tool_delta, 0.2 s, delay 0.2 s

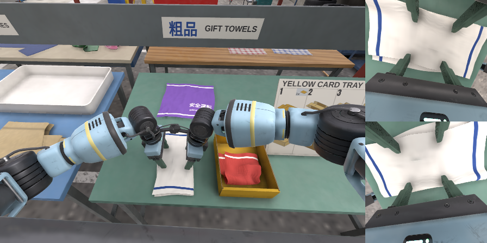R 21 571 324, -20 98 1, 5 0 100, 75. L -71 570 329, 24 97 -1, -4 0 -100, 77. Base. Camera 1397, 0 75 67, 100 0 0

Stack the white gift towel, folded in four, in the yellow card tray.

R500500502 L501500502 B500500500
